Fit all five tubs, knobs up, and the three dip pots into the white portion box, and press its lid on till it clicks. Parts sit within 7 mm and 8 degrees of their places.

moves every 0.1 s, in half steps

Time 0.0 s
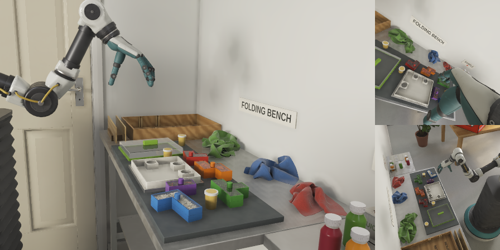C512 R458522509500600500598500517096t515488623i521606624m504606625r487607622l472604602e389537508

R497496501
hold
Ri501500500r500489501l500498501
Ri502500500m501500500r500458494l502476507
Ri502500500m502500500r502437467l506446496
Rm502500500r503451448l507440468
Rl505463455
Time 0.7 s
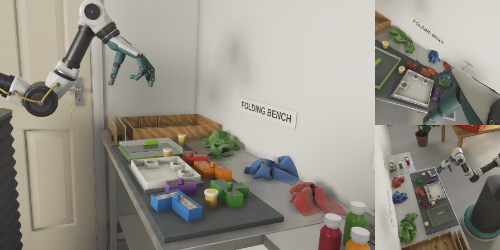C512 R458522509500600500598500517096t515488623i523605624m506606625r489542590l477549596e389537508

Rl501490466
Rl500500486
Rr500500495l500501494
B503500504
B510502516
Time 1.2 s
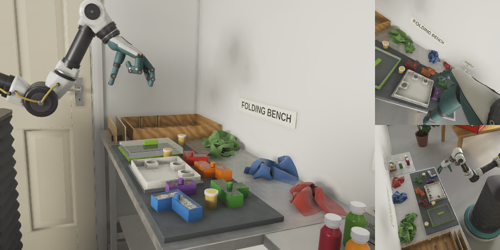C512 R458522509500600500598500518096t515488623i523606624m506606625r490540567l478539560e390537509

B520504532
B529506546
B536507556
B540508563
B540508564
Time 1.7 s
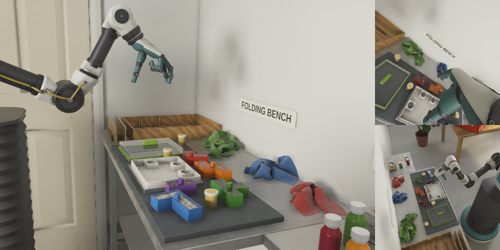C512 R474523541500600500594500534096t515488623i523606624m506606625r490540566l479539560e405537529

B538508562
B533507554
B526505542
B516503526
B507501511
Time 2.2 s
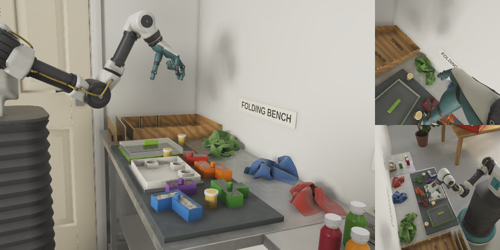C512 R483523577499600500587501550096t515488623i523606624m506606625r490540566l479539560e417537553

hold
hold
hold
hold
R501500507
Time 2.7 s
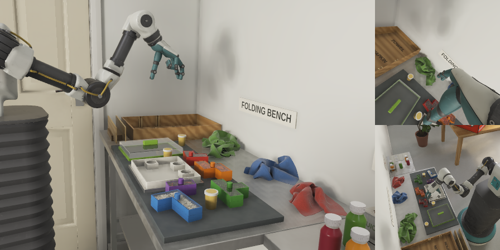C512 R482522576500600500587500550096t515488623i523606624m506606625r490540566l479539560e418537553

hold
hold
hold
hold
hold
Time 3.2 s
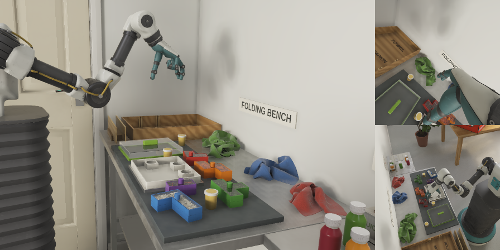C512 R482522576500600500587500550096t515488623i523606624m506606625r490540566l479539560e418537553

R504508491500504500500t500506501i500491501m500493500
R513522480500510500500t500512501i500485501m500488500
R531546455500522500500t500514501i500487500m500488500
R544566434500532500500t500513500i501489500m500488500
R560580413500540500500t500512500i501488500m500488500
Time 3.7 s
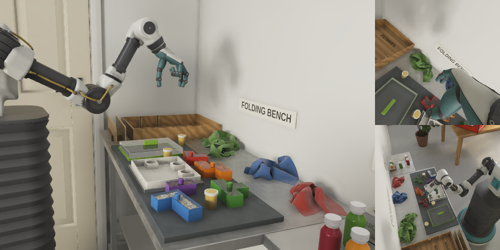C512 R488530569499600500592500539073t515503624i523589625m506592625r490540566l479539560e419542546

R569584404500546500500t500513500i500487500m500488500
R573584399499548497500t500512500i500488500m500488500
R571584398499548497500t500511500i500493500m500488500
R572584396499548497500t500509500i500495500m500493500
R571584398498548499500t500502500i500496500m500495500
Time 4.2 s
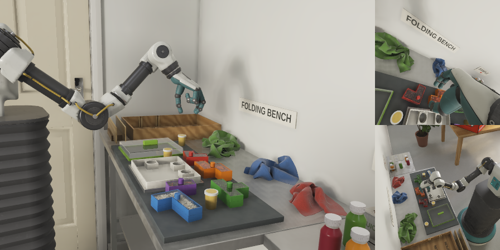C512 R506551545500600501600500501038t515521624i524573625m506573625r490540566l479539560e422552527

R574584397498550499500t500503500m500497500
R570584402498548499500t500505499i500497499m500496499r500501499l500500499
R563584412501544498500t500502500i499500500m500499500r500501500
R552582427499536497500i500501500
R535568450499524497500l501500500
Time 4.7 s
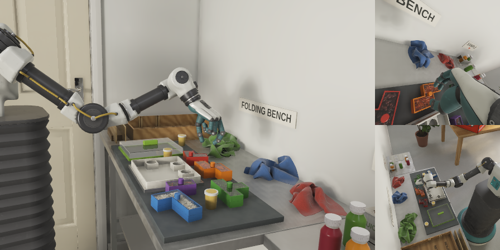C512 R522573522499600500593501464031t515524624i523570625m506570625r490541566l478539559e426552514

R517552472498514499500
R504528491
R498512499
hold
hold
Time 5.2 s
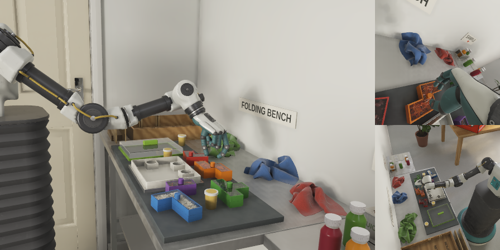C512 R525581519500600500591500459032t515524624i524571625m506570625r490541566l479539559e426552513

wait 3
R497492503
R497490503
hold
R496494500
hold
hold
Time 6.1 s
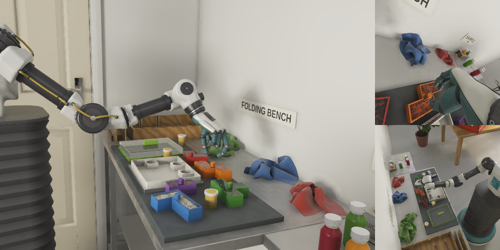C512 R525580519500600500591500459032t515524624i524571625m506570625r490541566l479539559e426552514

R497498501t500502500m500499500
R497506501501500498500t500505500i500496500m500495500
R497516501t500505500
R496528500t500505500i500496500m500495500
R497532501t500504500i500496500m500495500
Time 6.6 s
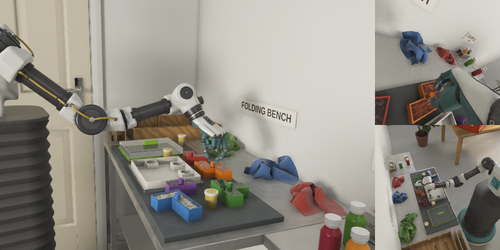C512 R525584519500600500591500459021t515529624i524566625m506565625r490541566l479539559e425553513

R497530501t500504500i500496500m500495500
R497522501t500504500i500496500m500495500
Rt500504500i500495500m500495500
Rt500505500i500495500m500495500
Rt500501500i500495500m500499500
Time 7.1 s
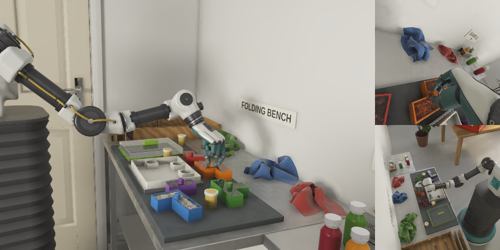C512 R525588519500600500591500459011t515534625i524559625m506558626r490541566l479539559e424554513

Rt500500499i500495500
Rt500506498i499499499m500497498r500500499
Rt500509498i499499499m500495498r500500497l500500498
Rt500508498i499500499m500496499
R497488501i500498499r500500497l500500497
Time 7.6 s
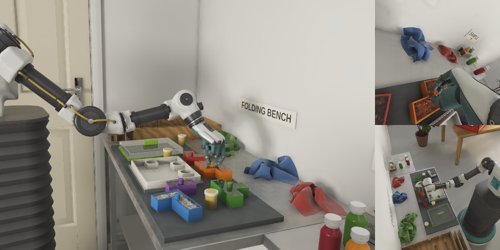C512 R525588519500600500591500459009t515535624i524559625m506558626r490541564l479539557e424554513

R497472501t500506498r500500497
R497446501m500496498l500501498
R497418501
R490412502502492501500r500501498l500501498
R478422506502478501500t501507498i499497499m500496498
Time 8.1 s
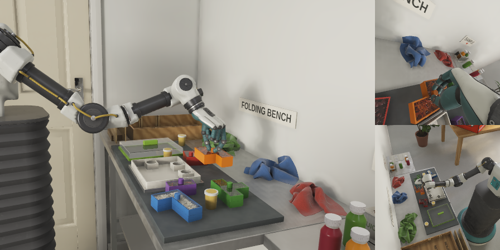C512 R524574519500600501592500462009t515534624i524559625m506558626r490541560l479540554e426552513

R458448512500458500500t501508498m500495498r499501498l500501498
R437474518498436499500r499501498
R419490525500418500500
R409494528500406500500
R404496530500400500500
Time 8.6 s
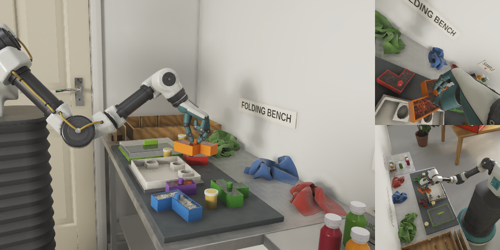C512 R508570524501600500598499520009t516535624i524559625m507558626r490542558l478541553e419560499

R403496531500398500500
R405498532499398502500
R407498531501402503500
R418504527501412503500
R436512522502432501500
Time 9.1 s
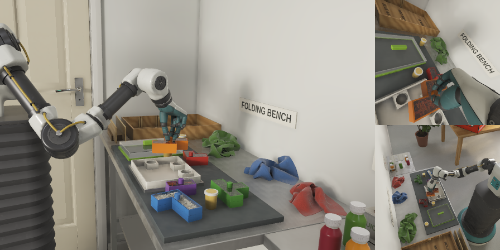C512 R487571531501600499555500583009t516535624i524559625m507558626r490542558l478541553e413560478

R456524515502454501500
R476532509502476501500
R490528502
R497516501
hold
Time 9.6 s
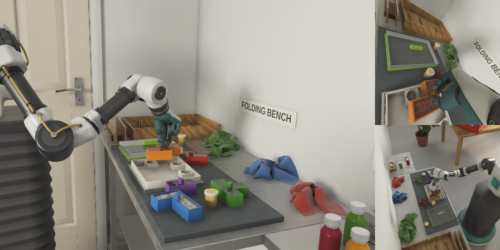C512 R483577532501600500542500591009t516535624i524559625m507558626r490542558l478541553e411561475

R499498502
R497496501
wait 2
R498498499499494497500t499508498r500500499
R501500498498488495500
R501506498
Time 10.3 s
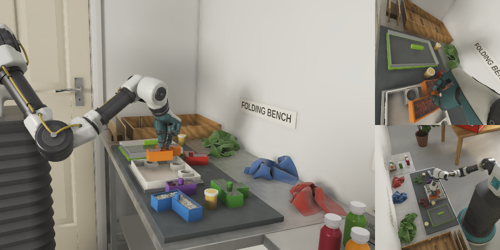C512 R483577532502600500539499592009t516535625i524559625m507558626r490542558l478541553e411561475

R500510500499494497500
R497520501
R497528501500498500500
R497534501
R498532499
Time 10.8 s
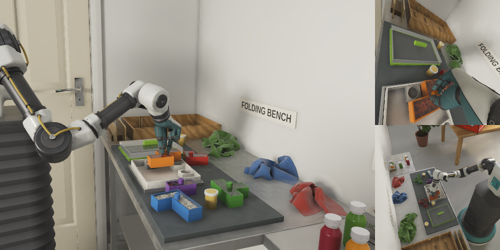C512 R484583532503600500536499593009t516535625i524559625m507558626r490542558l478541553e409563476

R498524499
R497514501
R497506503
hold
hold
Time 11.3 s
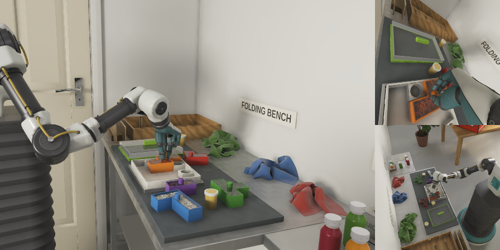C512 R484587532503600500536499593009t516535625i524559625m507558626r490542558l478541553e408564477

hold
R498496499t500504499i500499500m500498499
Rt500499500i500499500m500499500
R498494499t500498500i500502500m500502500
R497490501t500496500i500504500m500504500
R497478501t500490500i500511500m500512500r500500502l500500502
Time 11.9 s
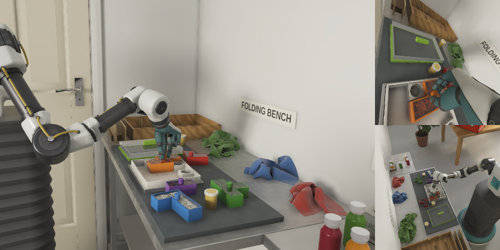C512 R484587531503600500536499593016t516531625i524563625m507561626r490542558l478541553e408564476

R497464501500502500500m500512500r500500503
R498450499500508500500i500506500m500507500r500499504l501497503
R501446494500520500500m500502499r500500503l501498503
R503460479500542500500r500500502l501499504
R506480466500564500500t499500500r500500502
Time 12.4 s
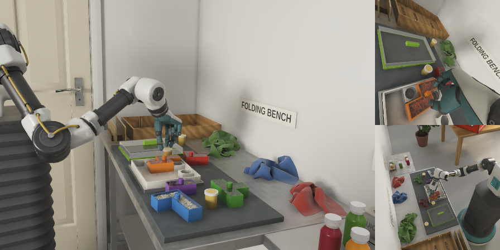C512 R484578529502600499553500585033t515523625i524570625m507570625r490542563l479539558e409561473

R511494450500584500500r500500502
R518496436500594500500r500500502l500500501
R520498419502598501500l500500501
R524498406502596501500r500499501
R528498392500590500500r500499501
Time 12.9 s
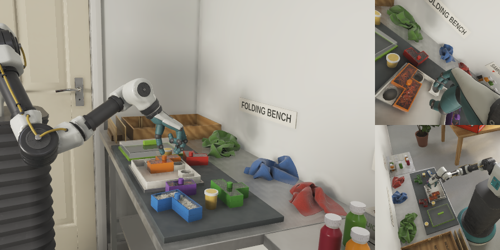C512 R489577511501600500597500525033t515523625i524570625m507571625r490541565l479539559e403562467

R533496381500582500500
R534496373500570500500
R532496379500556500500
R524506401500540500500
R517512427500528500500
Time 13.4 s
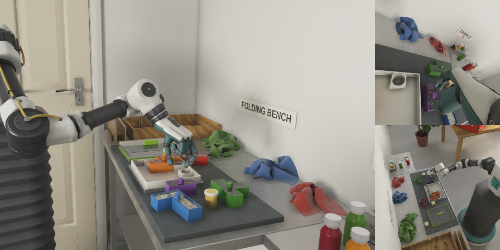C512 R497578484500600500597500476033t515523625i524570625m507571625r490541566l479539560e404550452

R508512462500514500500
hold
R500498500
hold
hold
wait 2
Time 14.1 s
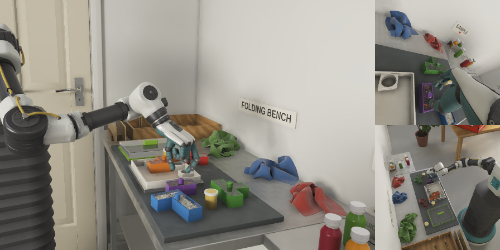C512 R498580480500600500596500472033t515523625i524570625m507571625r490541566l479539560e404548450

R499508502t500506499i500495500m500496500
R500518500
R500530500t500506500i500495500m500496500
R500532500i500495500m500496500
R499530502t500503500i500495500m500496500
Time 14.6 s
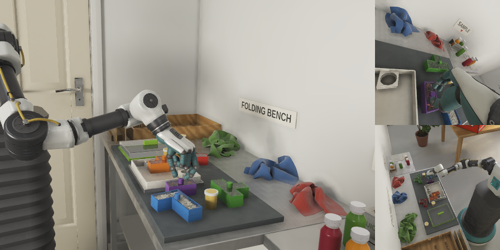C512 R498586480500600500596500472019t515530624i524563625m507565625r490541566l479539560e402551452

R499522502t500504500i500495500m500496500
R499512502t500505500i500495500m500496500
Rt500504500i500495500m500496500
R497498501t501500500i500494500m500495500
Ri499499499m500495500
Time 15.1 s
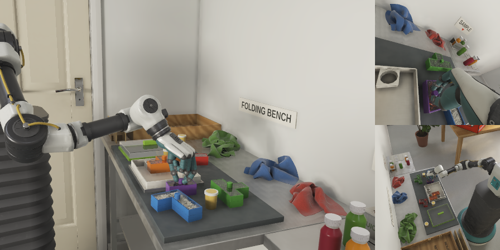C512 R498588480500600500596500472011t515533625i525557626m507559625r490541566l479539560e401554454

Rt500503499i499498499m499500500
Rt500509498i499497499m500500499r500500499l500500499
Ri499496499r500500497l501500497
Rt500506498m500499499
Rm500498499r500500497l501500497
R500498500r500500497
R500498500t501506499l500501498
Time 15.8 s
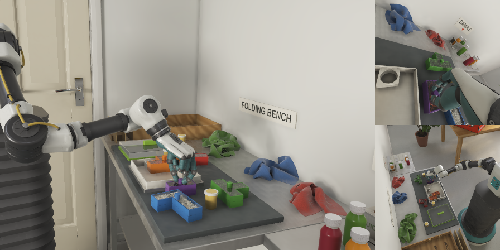C512 R498589480500600500596500472010t514534624i524557626m507559625r490540561l479539555e401553454

Rr500501498
Rl500501499
Rt501507498r500501499l500501499
Rt501508498i499496499r500501499
R499490502m500498499r500501498l500500499
R499476502l500500499
R499450502i499495498m499497499
R499424502
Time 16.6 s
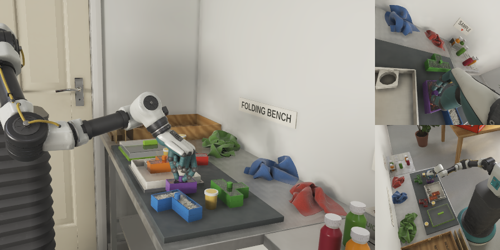C512 R499585480500600500596500472009t514535624i524557626m506559625r490542558l478541553e402551452

R502414510
R512420523
R524444545
R535472570500498500500
R536490597
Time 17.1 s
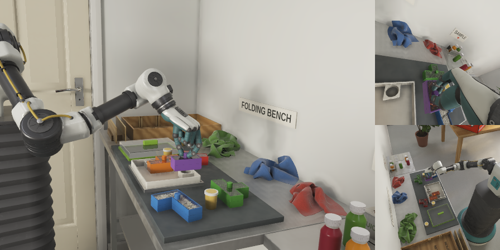C512 R503570487500600500596500472009t514534624i524557626m506559625r490542558l478541553e411553462

R524496620499496497500
R498496628499496497500
R463496619499496497500
R438500595500496500500
R434512565500496500500
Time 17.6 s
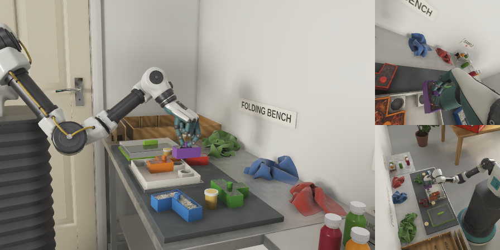C512 R500570514501600500597499475009t514534624i524557626m506559625r490542558l478541553e413565496

R449526536
R471534516
R488532508
R497518503
hold
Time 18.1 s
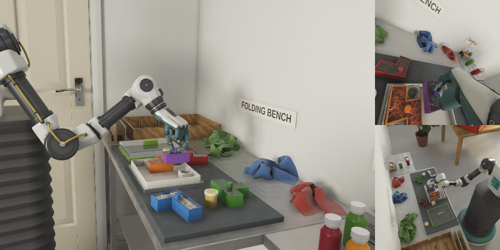C512 R494577519501600500597499477009t514534624i524557626m506559625r490542558l478541553e406570500

R497496501
hold
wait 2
R497498501502500496500
R496500500504500495500
R495506498
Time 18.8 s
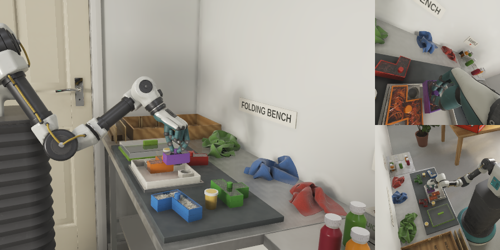C512 R494578519502600501597498477009t514534624i524557626m506559625r490542558l478541553e405571499

R496510498
R497520501501500498500
R497528503
R497536501
R497532501
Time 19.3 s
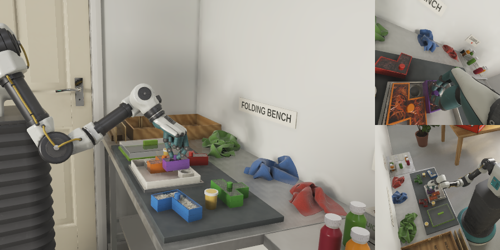C512 R494584519503600502597497477009t514534624i524557626m506559625r490542558l478541553e402573497

R497524501
R497514501
R497504501
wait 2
Rt500504499i500498499m500499499
R498496499t500499500i500499500m500499500
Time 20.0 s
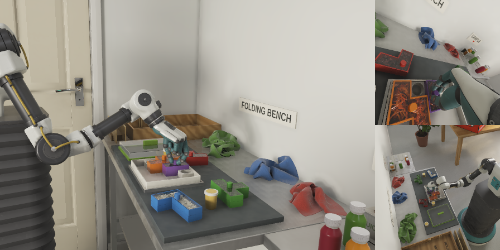C512 R494588519503600502597497476009t514535624i524558626m506559625r490542558l478541553e400573497

Rt500497500i500502500m500502500
R497492501t500495500i500504500m500504500
R497478501t500490500i500512500m500511500r500500502l500500502
R500462500t501490500i500512500l501498503
R506450492t501494500i500508500r500497504l501498503
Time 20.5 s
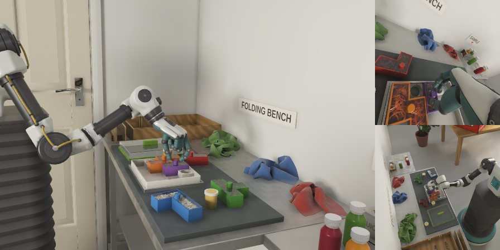C512 R494583519503600502597497476031t515524624i524570626m506569625r490542560l479540555e401573497

R515448480500502500500r500498504l500500502
R536460457499506502500m501500500l500500502
R559478432499510502500r500500502
R576494411499514502500i500499500r500500502l500500502
R587496398500518500500r500500502
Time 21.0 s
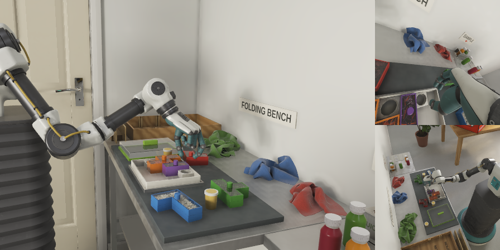C512 R506578505502600502595499470033t515523624i524570626m507570625r490540564l478539558e411565489

R593494394500522500500r500500502l500500502
R593494394497528501500l501500501
R584494404497532501500
R576496413497536501500
R564500425498536499500
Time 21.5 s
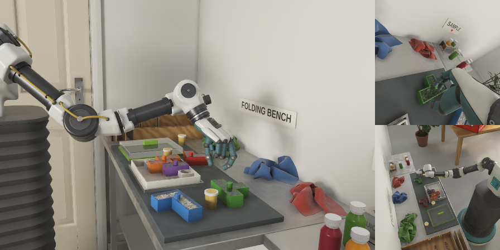C512 R527578481500600501585500447032t515523624i524570626m507570625r490540566l479539559e426551488

R550510441498534499500
R529512465498524499500
R513508486498514499500
hold
hold
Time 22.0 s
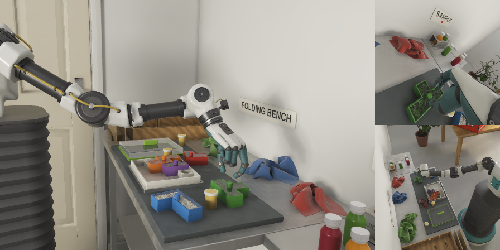C512 R533580475500600500576500436032t515523624i524570626m507570625r490540566l479539559e433541494

hold
R496498500
hold
R496496500
R494496499
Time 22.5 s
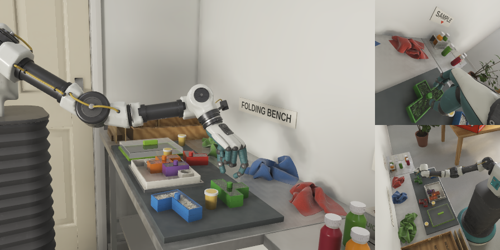C512 R533580475500600500577500436032t515523624i524570626m507570625r490540566l479539559e433542494

hold
hold
hold
R497504503t500505500i500494500m500495500
R497514503
R497526503t500505500i500493500m500495500
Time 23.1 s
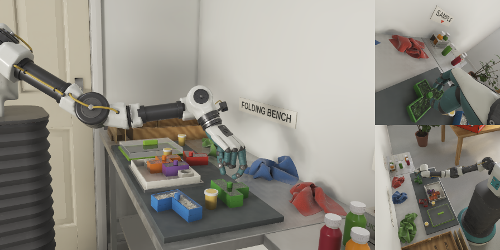C512 R533582475500600500577500436025t515526624i524565626m507566625r490540566l479539559e433542494

R497528501t500505500i500493500m500495500
R497526501t500505500i500493500m500495500
R497518501t500504500i499493499m500495500
R497508501t500505500i499493499m500495500
Rt500501500i500499500m500495500
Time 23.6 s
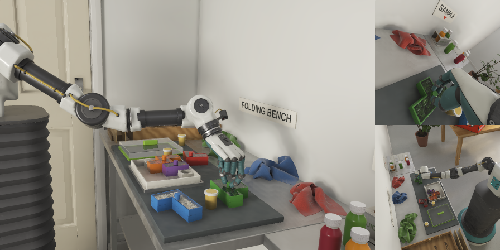C512 R533588475500600500576500436011t515532625i524556626m507559625r490540566l479539559e433543495

Rm500495500
R496498500t501506498i499497499m500499499
Rt501508498i499496499r500500497l500500498
hold
Rm499498499r500500497l500500497
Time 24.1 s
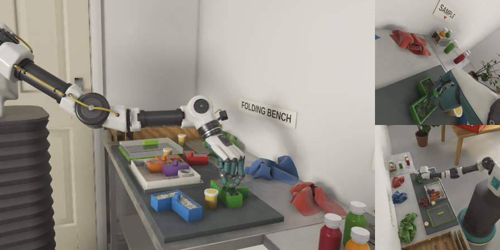C512 R533588475500600500577500436009t515533624i524556626m507558625r490540564l479540558e433543495

R496488500t500505498r500500497
R496476500t500505499i499496498l500500498
R497452501
R497428501r500501499l500501498
R498414505500496500500
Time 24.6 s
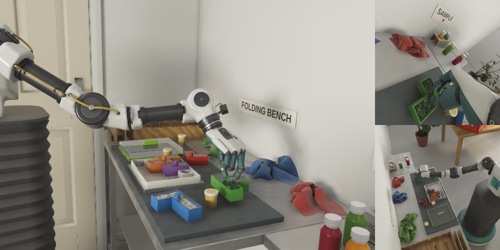C512 R533582475500600500577500436009t514533625i524556625m506558625r490540561l479540555e433542494

R496420514500486500500t501507498r499501499
R494442528500468500500i499496499r499501499
R490468543500446500500t501508498i499495499m500497499r500501498l500500499
R479486556500428500500r500501498
R465494563500416500500
